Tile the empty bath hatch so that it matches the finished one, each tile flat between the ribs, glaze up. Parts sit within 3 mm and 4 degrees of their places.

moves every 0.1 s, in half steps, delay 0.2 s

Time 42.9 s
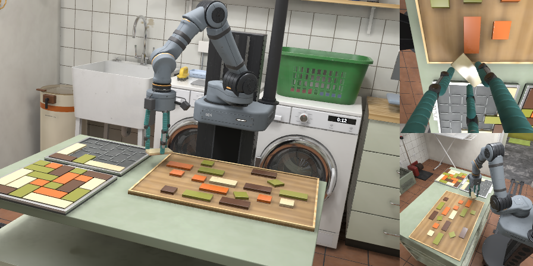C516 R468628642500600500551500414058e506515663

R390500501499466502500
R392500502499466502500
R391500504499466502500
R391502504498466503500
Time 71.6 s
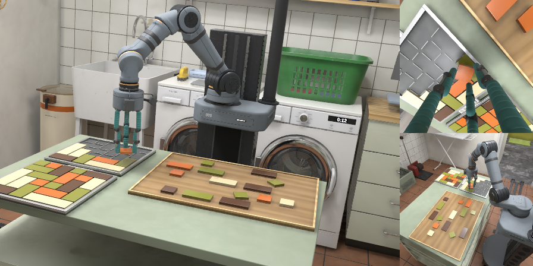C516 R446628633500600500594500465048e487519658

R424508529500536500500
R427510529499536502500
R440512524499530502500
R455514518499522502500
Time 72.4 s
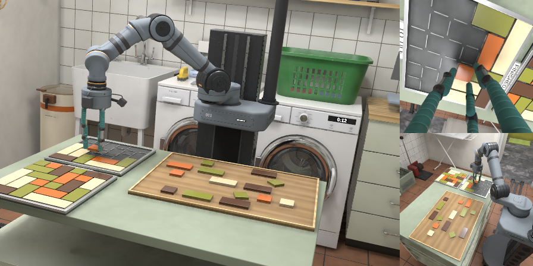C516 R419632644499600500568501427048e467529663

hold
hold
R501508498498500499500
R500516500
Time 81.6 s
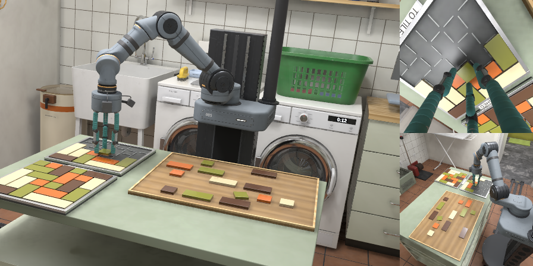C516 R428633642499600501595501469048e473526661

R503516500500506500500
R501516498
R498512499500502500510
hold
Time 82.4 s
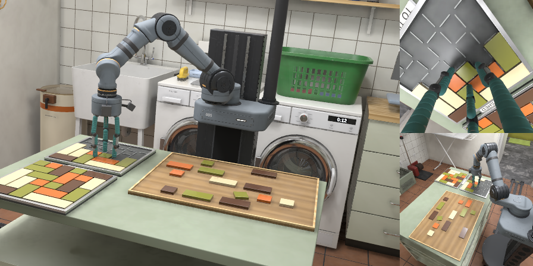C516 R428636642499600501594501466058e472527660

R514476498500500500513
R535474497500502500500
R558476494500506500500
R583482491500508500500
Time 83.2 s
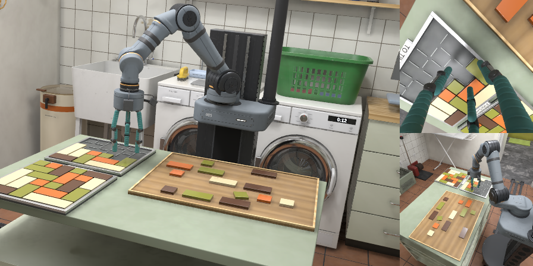C516 R450630640499600500592501460071e488518661

R610500489501510498500
R610500489501510498500
R611500491501510498500
R611500491501510498500
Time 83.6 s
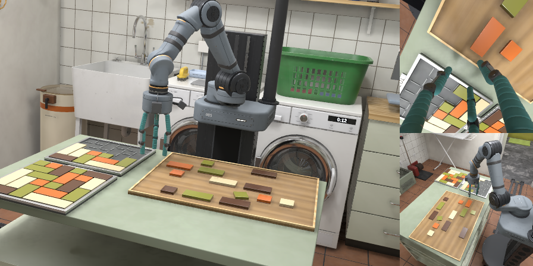C516 R474629637499600500588501453071e505513660

R610500489501510498500
R610500489500510497500
R610500489500510497500
R610500489501510498500
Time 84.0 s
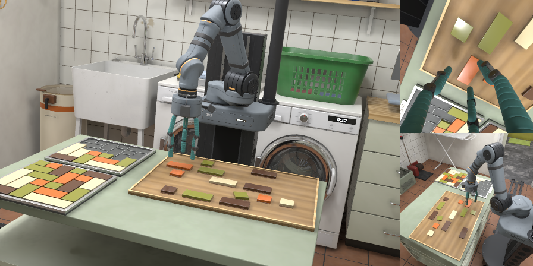C516 R498629635499600500584501446071e522509661

R610500489500510500500
R610500489498510499500
R611500491500510497500e571502513
R610500489501510498500
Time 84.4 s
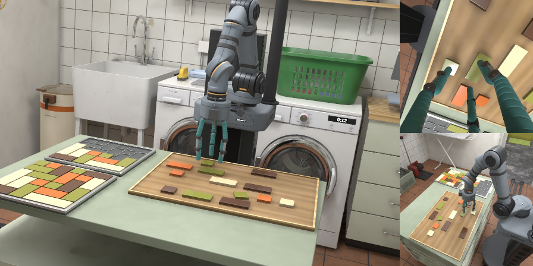C516 R523629632499600500580501440071e538508663

R610502489500510500500
R608506488498510499500
R604508490498510499500
R589508490498508499500
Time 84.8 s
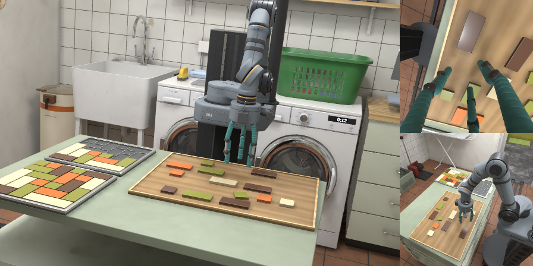C516 R547630630499600500575501434071e553509665

R568510494500506497500
R542512495500504497500
R522512497
R510506497
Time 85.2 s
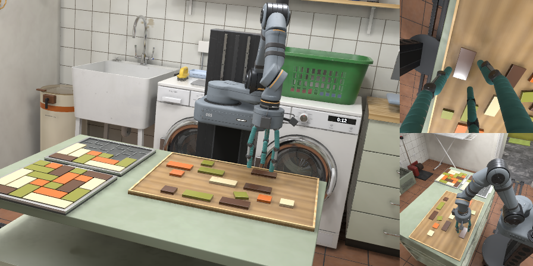C516 R565632629499600500571500429071e564511664

hold
hold
hold
hold
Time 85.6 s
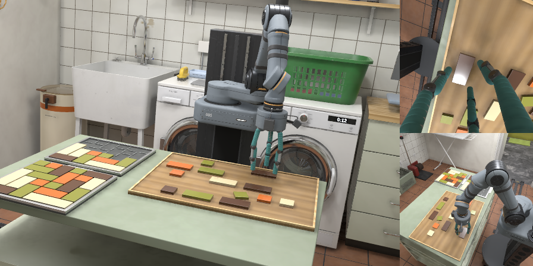C516 R567633628500600499571500429071e566512663

R500510500500502500500
R500518500
R500518500
R500512500500500500460
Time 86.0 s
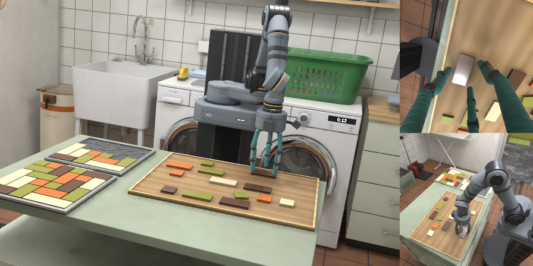C516 R567634628500600499570500429071e566512663

R500508500500500500460
R500504500500500500460
R500502500500500500460
R500500500500500500490
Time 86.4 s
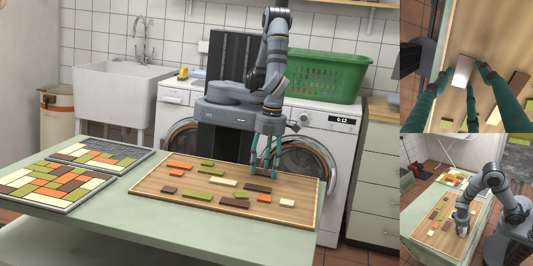C516 R567637628500600500570500429061e566514660

R500500500500500500490
R500498500500498500490
R497484500
R489470501500496500500
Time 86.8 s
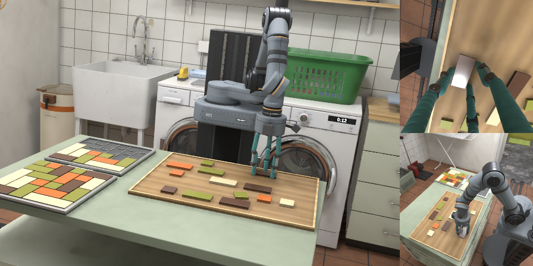C516 R567637628500600500570500429058e566514660

R466466504500488500500
R441470507500480500500
R417478509500472500500
R400486511502464501500
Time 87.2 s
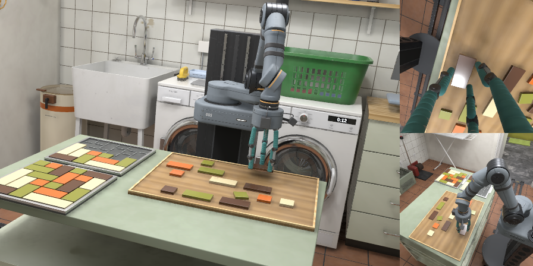C516 R562631629500600499575499434058e564511664

R393492513502462501500
R393496513502462501500
R392498512502462501500
R395498512502462501500
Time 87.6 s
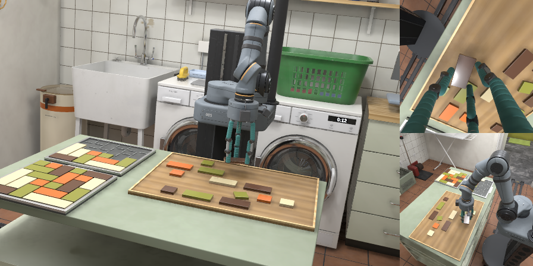C516 R540628631500600499590499456058e552507666

R393500513500462500500
R393500513500462500500
R392500512500462503500
R392500512500462503500e437508494
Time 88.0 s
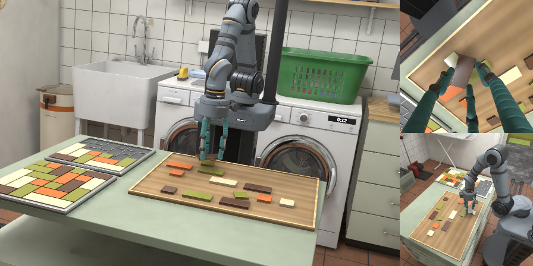C516 R516628634501600499599499484058e537507664

R395500512500462503500e435510495
R392500512500460503500e430510496
R392500512500460500500e427512496
R392500512500462500500
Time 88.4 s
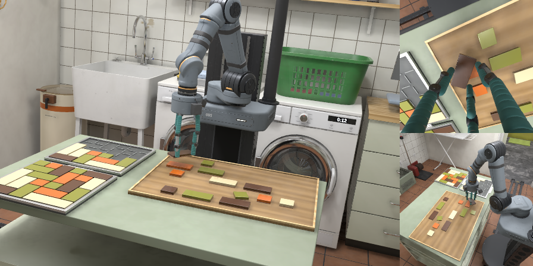C516 R490628637499600500599501517058e517509662

R393502513499462502500
R395504512499462502500
R395506512499462502500
R395510512499464502500
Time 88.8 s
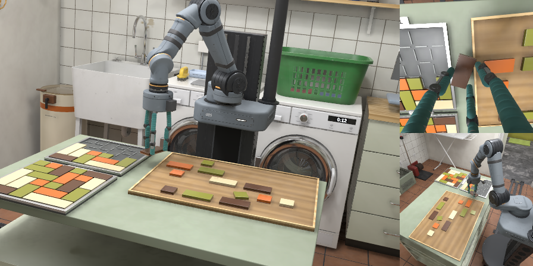C516 R466628640500600500590500544058e500512662

R411512510498470503500
R435514508498476503500
R461516505500484503500
R479516501500492503500
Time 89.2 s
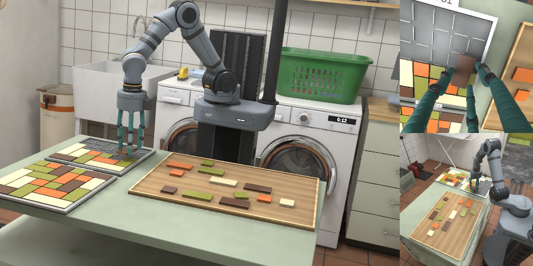C516 R446631642500600500577500564058e485517662

hold
R499502502
hold
hold
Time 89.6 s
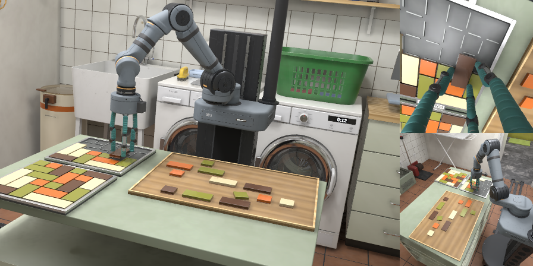C516 R444633643499600500574501567058e482518662

R501508498
R501516498
R500516500
R500510500500500500510
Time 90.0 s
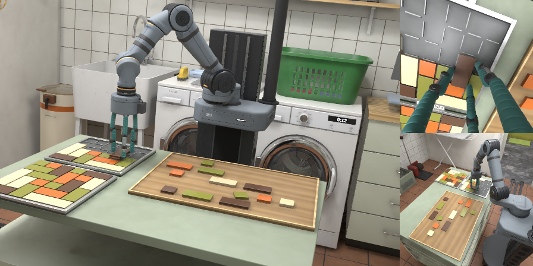C516 R444635643499600500574501567058e482519662

R500504500
hold
hold
R500498500
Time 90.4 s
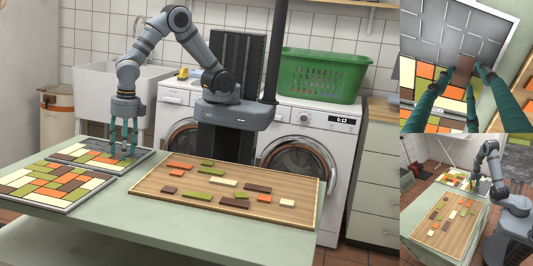C516 R444636643499600500574501567068e481520661

R502488497
R509476492500502500500
R523474477500504500500
R539478460501508498503
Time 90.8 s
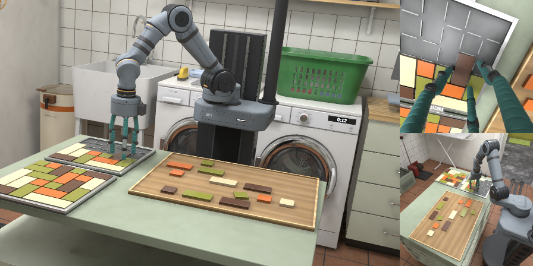C516 R444634642499600500575501567068e482518661

R556482442501512498500
R567488430500514500500
R574494428500514500500
R572496427500514500500
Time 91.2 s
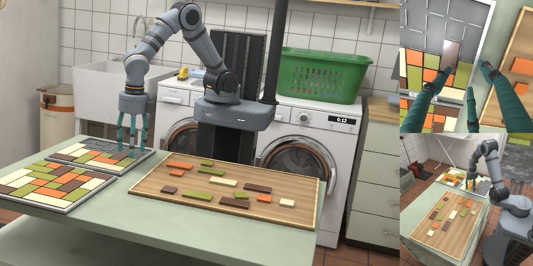C516 R454630632499600500579501561071e489517658

R571498426498514499500
R572500427498514499500
R572500427498514499500
R572500427500514500500
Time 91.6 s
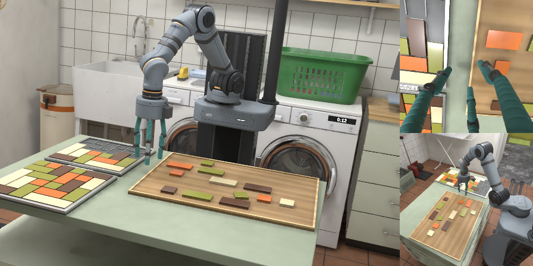C516 R470629616499600500585501552071e500517650

R572500427500514500500
R572500427498514499500
R572502427498514499500
R571504426497514500500
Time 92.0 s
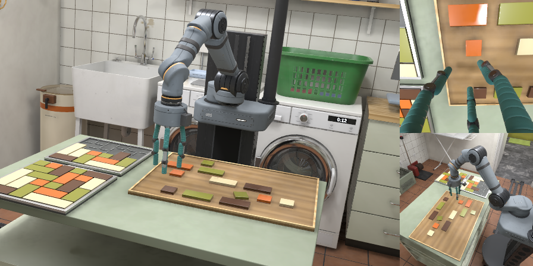C516 R486629600499600501591500542071e510520641

R571506426497514500500
R570506430498514499500
R560510440498512499500
R543512455497508500500
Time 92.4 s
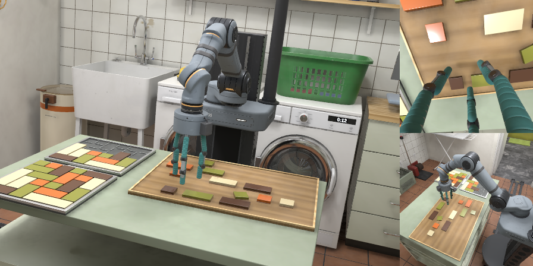C516 R502630583499600500595501531072e519526632

R525512471497504500500
R512510484498502499500
R505506494
R501502498
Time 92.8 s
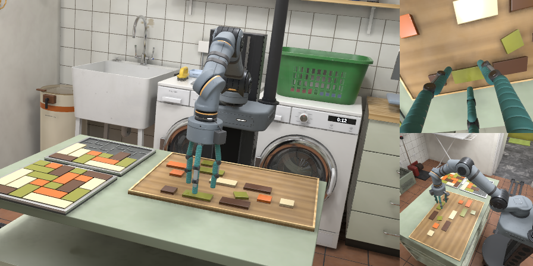C516 R510633575499600500597501526071e524532626

hold
hold
R498508499
R497516500500502500500
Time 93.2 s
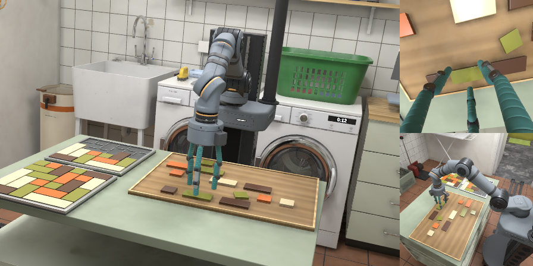C516 R511633574500600500597500526072e524533625

R497516500
R500512500500500500460e507510501
R500508500499500502460
R502504501499500502460
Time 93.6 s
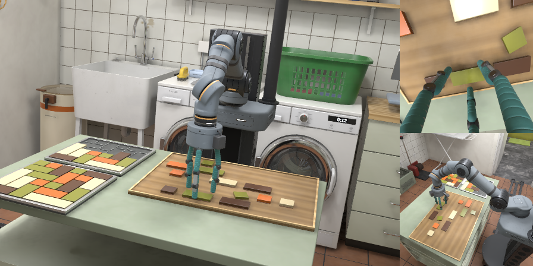C516 R510636574500600500597500525072e524534624

R500500500500500500460
R498500499500500500460
R498500499500500500490
R500498500500500500490
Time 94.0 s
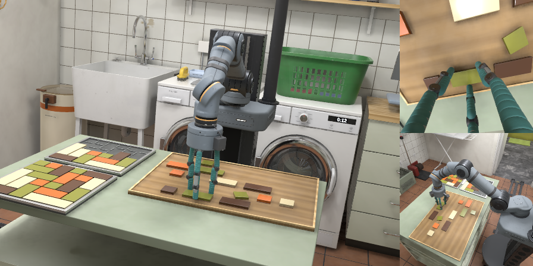C516 R510637574499600499597501525059e525535625

R498484503500500500490
R491470508
R473466525
R455470541
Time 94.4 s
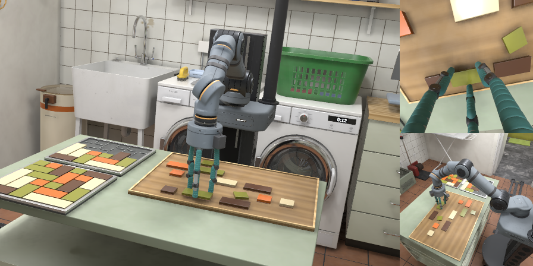C516 R510634574499600499597501525058e525534625

R437476558
R426484569
R419490574503502500500
R418494576
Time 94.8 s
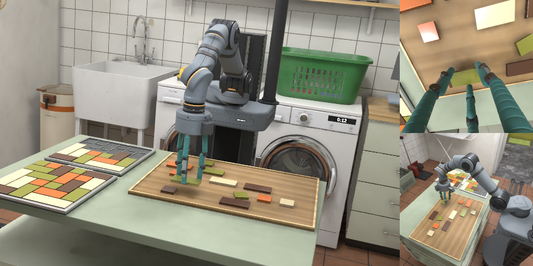C516 R499629585499600498597501525058e521527632

R419498574
R419500574500502500500
R419500574
R418498576
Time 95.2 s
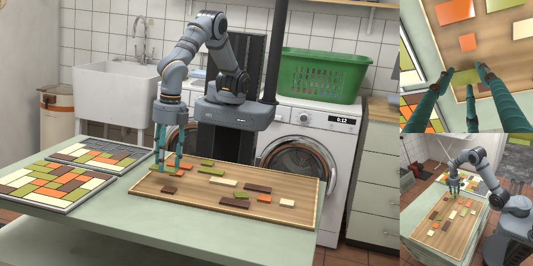C516 R481628601499600499597501524058e510521641

R418500576503502500500
R419500574
R419500574
R419500574
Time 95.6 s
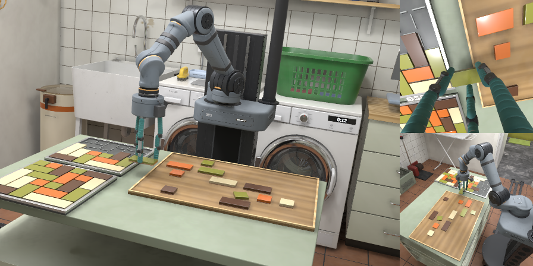C516 R463628618500600499597500523058e499518649

R418500576500502503500
R418500573
R418500573500502500500
R417504574e445516538
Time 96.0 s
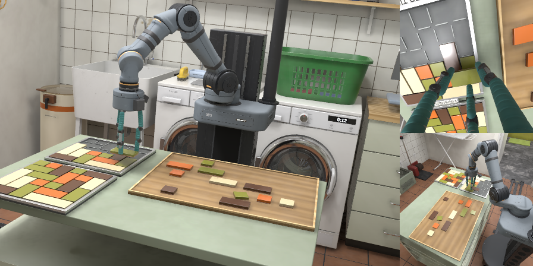C516 R445628634499600500597501522058e487518657

R418508576
R423510572500502503500
R434512558
R450516545
